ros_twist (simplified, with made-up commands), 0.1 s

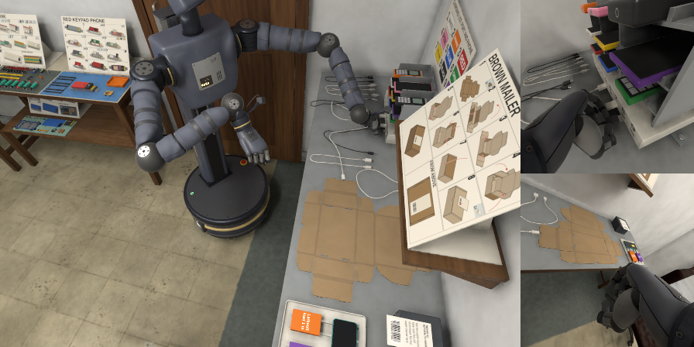R 504 -58 969, 0 0 -100, 100 0 0, 12, tips 17 28 106, 17 66 108, 6 44 74, -10 40 66, -22 39 60. L 580 541 795, 37 28 -89, 61 -79 0, 4, tips 18 -33 106, 20 -59 109, 7 -45 62, -10 -43 56, -22 -42 51. Base. Camera 1133 -464 1804, -54 34 -77, 60 80 -6

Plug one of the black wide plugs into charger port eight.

right_twist: {linear: {x: 0.000, y: 0.000, z: 0.000}, angular: {x: 0.00, y: 0.00, z: 0.00}}
right_gripper: {position: 0.012}
right_thumb: {thumb_x: 0.000, thumb_y: 0.000, thumb_z: 0.000}
right_index: {index_x: 0.000, index_y: 0.000, index_z: 0.000}
right_middle: {middle_x: 0.000, middle_y: 0.000, middle_z: 0.000}
right_ring: {ring_x: 0.000, ring_y: 0.000, ring_z: 0.000}
right_little: {little_x: 0.000, little_y: 0.000, little_z: 0.000}
left_twist: {linear: {x: 0.000, y: 0.000, z: 0.000}, angular: {x: -0.03, y: 0.04, z: 0.19}}
left_gripper: {position: 0.000}
left_thumb: {thumb_x: 0.000, thumb_y: 0.000, thumb_z: 0.000}
left_index: {index_x: 0.000, index_y: 0.000, index_z: 0.000}
left_middle: {middle_x: 0.000, middle_y: 0.000, middle_z: 0.000}
left_ring: {ring_x: 0.000, ring_y: 0.000, ring_z: 0.000}
left_little: {little_x: 0.000, little_y: 0.000, little_z: 0.000}
cmd_vel: {linear: {x: 0.000, y: 0.000}, angular: {z: 0.00}}
